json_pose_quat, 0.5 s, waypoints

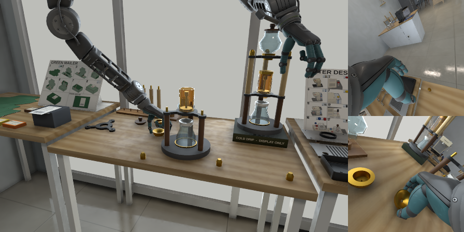R -7 80 760, 1 3 -100, 50 87 3, 56, tips 15 9 124, 24 80 126, 7 80 125, -10 40 66. L 449 327 1074, 0 -1 -100, -100 1 0, 69, tips 15 -5 125, 24 -89 126, 6 -89 125, -10 -40 66. Base. Camera 859 -290 1146, -84 44 -32, 46 89 1
{"right": {"position": [-0.007, 0.080, 0.760], "rotation": [0.002, 0.257, 0.966, 0.015], "gripper": 0.056, "thumb": [0.015, 0.009, 0.124], "index": [0.024, 0.080, 0.126], "middle": [0.007, 0.080, 0.125], "ring": [-0.010, 0.040, 0.066]}, "left": {"position": [0.449, 0.327, 1.074], "rotation": [0.003, 0.705, -0.709, 0.002], "gripper": 0.069, "thumb": [0.015, -0.005, 0.125], "index": [0.024, -0.089, 0.126], "middle": [0.006, -0.089, 0.125], "ring": [-0.010, -0.040, 0.066]}, "base": [0.000, 0.000, 0.000]}

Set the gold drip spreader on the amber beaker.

{"right": {"position": [-0.006, 0.080, 0.787], "rotation": [0.003, 0.279, 0.960, 0.015], "gripper": 0.038, "thumb": [0.016, 0.034, 0.121], "index": [0.023, 0.068, 0.124], "middle": [0.005, 0.067, 0.122], "ring": [-0.010, 0.040, 0.061]}, "left": {"position": [0.450, 0.327, 1.074], "index": [0.024, -0.090, 0.126]}}
